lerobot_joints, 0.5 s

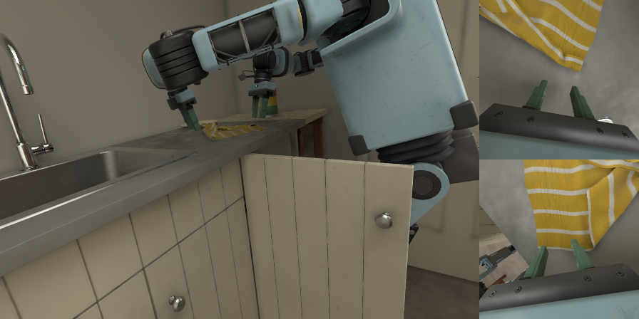R joints 96 28 -85 117 75 -80 23, 403 -24 964, 9 24 -96, 91 -41 -2, 46. L joints 91 41 -70 87 90 -92 -70, 523 218 966, -10 -23 -97, -91 41 0, 45. Torso joints 468. Base. Camera -94 836 1064, 56 -78 -26, -83 -55 -12
{"right_j1.pos": 96.4, "right_j2.pos": 27.8, "right_j3.pos": -84.7, "right_j4.pos": 116.5, "right_j5.pos": 75.4, "right_j6.pos": -80.0, "right_j7.pos": 22.6, "right_grip.pos": 42, "left_j1.pos": 90.6, "left_j2.pos": 41.4, "left_j3.pos": -69.8, "left_j4.pos": 86.9, "left_j5.pos": 90.3, "left_j6.pos": -92.4, "left_j7.pos": -70.4, "left_grip.pos": 41, "t1.pos": 468.2, "forward.pos": 0.0, "left.pos": 0.0, "turn_left.pos": 0.0}

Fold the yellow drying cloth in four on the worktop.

{"right_j1.pos": 98.2, "right_j2.pos": 24.5, "right_j3.pos": -84.6, "right_j4.pos": 115.4, "right_j5.pos": 76.8, "right_j6.pos": -84.4, "right_j7.pos": 29.0, "right_grip.pos": 42, "left_j1.pos": 92.2, "left_j2.pos": 40.4, "left_j3.pos": -70.7, "left_j4.pos": 89.7, "left_j5.pos": 88.4, "left_j6.pos": -94.3, "left_j7.pos": -69.1, "left_grip.pos": 41, "t1.pos": 468.1, "forward.pos": -0.1, "left.pos": 0.0, "turn_left.pos": 0.0}
